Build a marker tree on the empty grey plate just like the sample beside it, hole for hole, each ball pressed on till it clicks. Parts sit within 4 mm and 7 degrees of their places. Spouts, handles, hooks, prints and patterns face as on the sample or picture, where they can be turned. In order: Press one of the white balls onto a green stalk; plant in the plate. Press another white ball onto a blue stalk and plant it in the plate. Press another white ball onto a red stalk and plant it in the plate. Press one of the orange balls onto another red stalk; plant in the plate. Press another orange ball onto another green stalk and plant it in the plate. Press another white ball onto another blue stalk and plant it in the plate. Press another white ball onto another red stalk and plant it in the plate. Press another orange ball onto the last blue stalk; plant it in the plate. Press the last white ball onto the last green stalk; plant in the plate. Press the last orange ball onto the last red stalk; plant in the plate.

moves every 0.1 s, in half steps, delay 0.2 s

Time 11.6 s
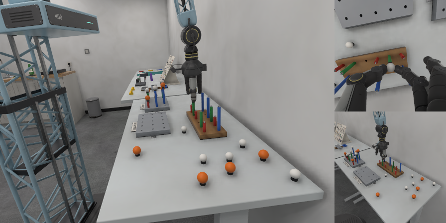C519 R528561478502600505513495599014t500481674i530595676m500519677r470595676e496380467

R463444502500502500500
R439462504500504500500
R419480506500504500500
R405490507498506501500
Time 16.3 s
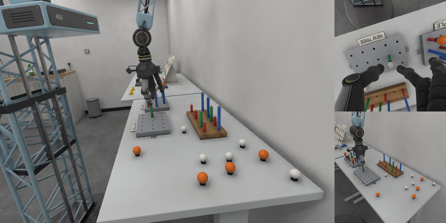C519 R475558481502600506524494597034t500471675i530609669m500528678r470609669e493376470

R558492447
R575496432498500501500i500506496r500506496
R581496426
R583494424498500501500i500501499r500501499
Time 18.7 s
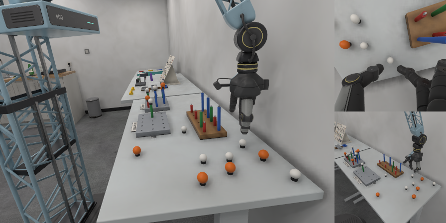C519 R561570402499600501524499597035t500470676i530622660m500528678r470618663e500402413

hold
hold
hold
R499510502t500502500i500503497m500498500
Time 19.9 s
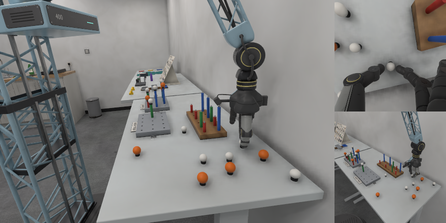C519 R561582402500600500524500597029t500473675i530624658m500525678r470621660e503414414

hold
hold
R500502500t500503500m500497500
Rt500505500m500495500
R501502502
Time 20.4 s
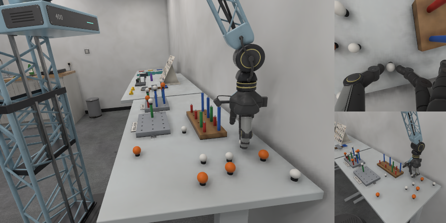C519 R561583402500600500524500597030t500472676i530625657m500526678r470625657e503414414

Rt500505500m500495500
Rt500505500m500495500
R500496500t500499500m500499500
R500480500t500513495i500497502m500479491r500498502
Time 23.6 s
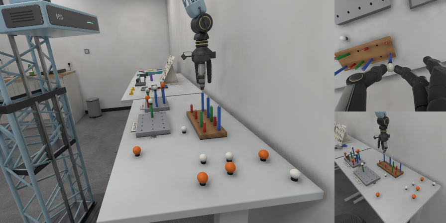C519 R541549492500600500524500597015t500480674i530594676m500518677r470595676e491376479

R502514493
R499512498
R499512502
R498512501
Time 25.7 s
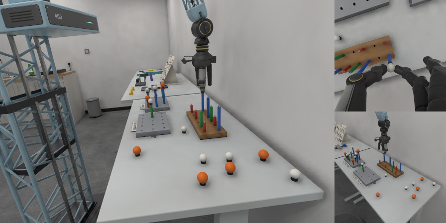C519 R542553491501600505524495597014t500481673i530594676m500519676r470595676e494380474

R496480499
R496444501
R488410501500502500500
R465414501500504500500
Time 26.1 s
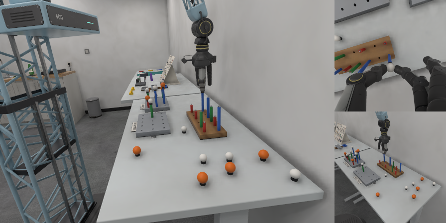C519 R542552491500600504524496597014t500481674i530594676m500518677r470595676e493379473

R447438502500504500500
R424468504500504500500
R407490507500504500500
R396510506501506502500
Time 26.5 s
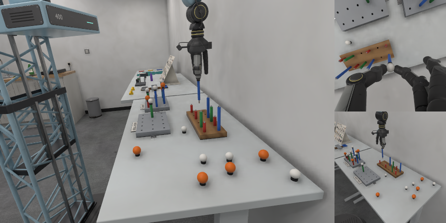C519 R535536492501600505526495597014t500481674i530594676m500518677r470595676e485364473

R396524506499506502500
R396532506499506502500
R396534508
R398534507501504502500
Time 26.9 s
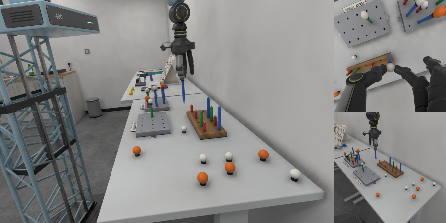C519 R514537493501600505530495595014t500481674i530595676m500518677r470595676e480358476

R406532505501504502500
R426526503500504500500
R447518502
R473510501
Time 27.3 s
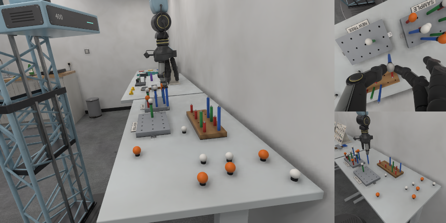C519 R493544495501600505533495594014t500481674i530595676m500518677r470595676e480360482

hold
hold
hold
hold
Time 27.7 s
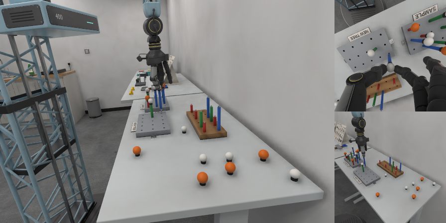C519 R486547495501600504534495594014t500481674i530594676m500518677r470595676e480362484

R500504500
R499508498502500501500
R499510498
R499510498
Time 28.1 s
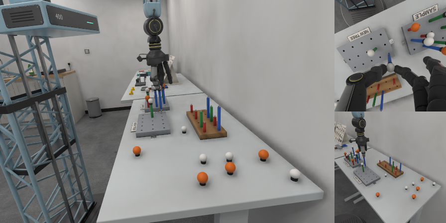C519 R486547495501600505533495594014t500481674i530595676m500518677r470595676e480363484

R498510501
R499510502
R500510500
R502510499
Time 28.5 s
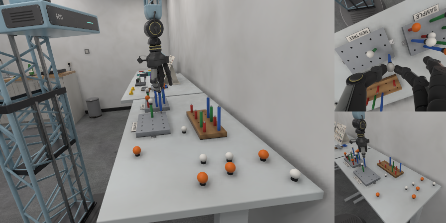C519 R486550495500600505533495594014t500481674i530594676m500518677r470595676e483365483

R500512500
R500514500
R498514501
R498514499
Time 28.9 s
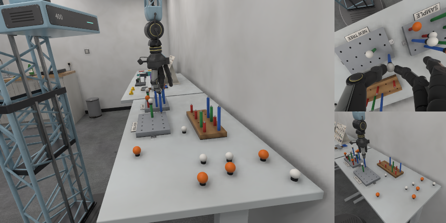C519 R486551495500600505533495594014t500481674i530595676m500518677r470595676e484366483

R498516501
R500516500
hold
hold
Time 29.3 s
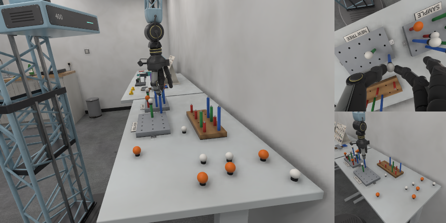C519 R486553495500600505533495594014t500481674i530595676m500518677r470595676e485368484

hold
R500504500t500519492m500470486
R500502500t500501500m500499500
R500502500t500499500m500500501
R500502500m500499500
Rt500499500m500499500
R500500500t500499500i500502499m500500499r500502499
R500494500t500495500i500504498m500504499r500504498
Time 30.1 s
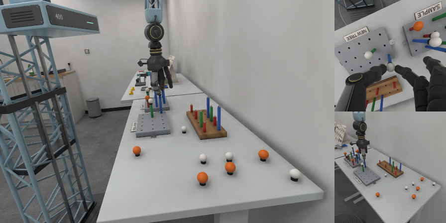C519 R486553495500600506533495594019t500479674i530594676m500521678r470595676e485369483

R500488500t500491501i500516491m500507500r500516491
R499474498t500491501i500520489m500507500r500520489
R500464494t500495501i500517490m500504501r500520488
R508472477498498501500i500512492r500515489
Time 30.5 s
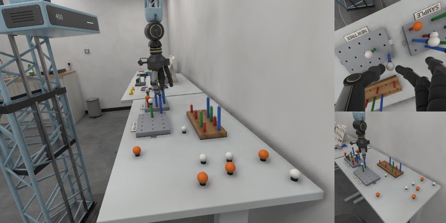C519 R486551495500600506533495594029t500473675i530603672m500525677r470603672e484367483

R520490459498494501500i500510492
R534512435498486501500i500509493r500505496
R543526416498478501500r500505496
R545534407498474501500
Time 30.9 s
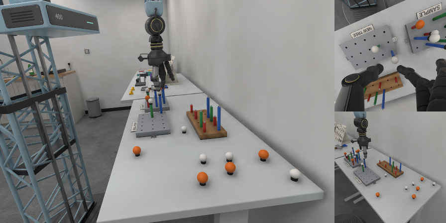C519 R489547489500600505530496595035t500470675i530620661m500528678r470619662e482362479

R545536407498472499500r500503497
R544538409498470499500
R544540409498470499500
R544542409498472499500r500504497
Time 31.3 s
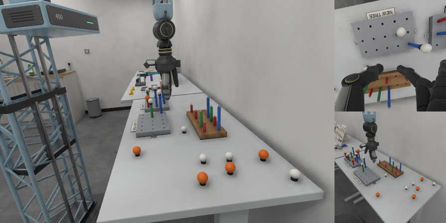C519 R498554469499600503511497599035t500470675i530625657m500528678r470622659e490369465

R544544409497472497500
R541550416497476497500r500503497
R536556428498480499500r500501499
R526552449498488499500
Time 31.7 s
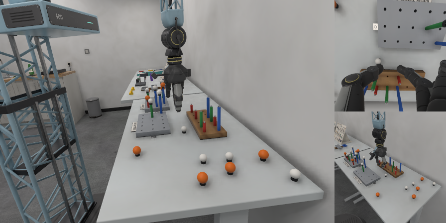C519 R508564450500600501489499599035t500470675i530625657m500528678r470624657e496378449

R515542471
R506522490
R499508498
hold
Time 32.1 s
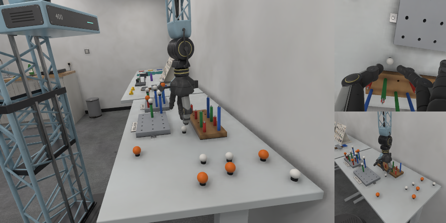C519 R512574441500600500482500598035t500470675i530625657m500528678r470625657e501389441

hold
R498508501m500498500
R498520501t500502500m500496499r500499501
R500528500t500511497i500497503m500482494r500495504
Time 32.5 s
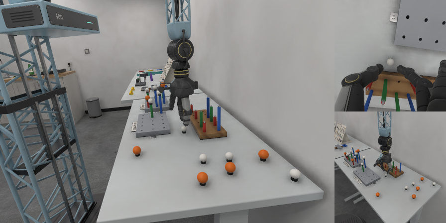C519 R512574441500600500482500598035t500470675i530625657m500528678r470625657e501390441

R500532500t500502500i500500499m500499500r500499500
R500528500t500507498i500499501m500490497r500498502
R498520501t500496502i500502498m500509503r500503497
R500512500
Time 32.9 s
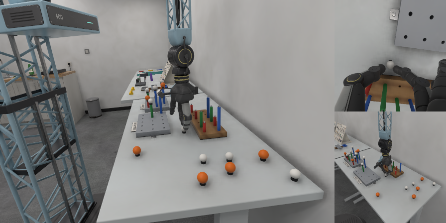C519 R512580441500600500482500598021t500475674i530623659m500519676r470622659e503395442

R500506500
Ri500502498
R500502500t500499500r500501500
hold
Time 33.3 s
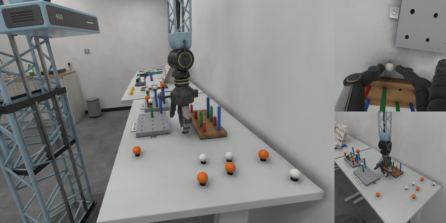C519 R512583441500600500482500598030t500472676i530622659m500525678r470624657e504398442

hold
R499500498t500502500i500502498m500499500
R499500496t500505500m500495500
hold
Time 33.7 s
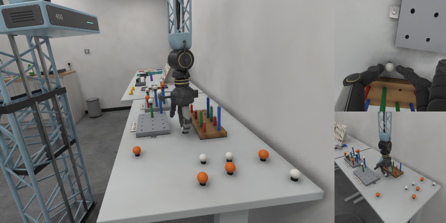C519 R512583441500600500482500598031t500472676i530623659m500526678r470625656e504398442

Rt500505500
Rt500505500m500495500
R501498502t500505500m500495500
R504488507t500501500m500499500
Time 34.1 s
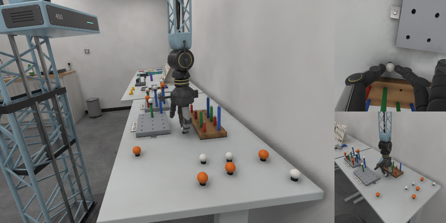C519 R512583440500600500482500598021t500477676i530622660m500521678r470625657e504398442

R511476516500502500500t500514494i500501499m500478490r500498502
R522462535500504500500t500528486i500498502m500458476r500495505
R535452551500506500500t500538478i500494505m500446462r500491508
R542446563500508500500i500492506r500491507
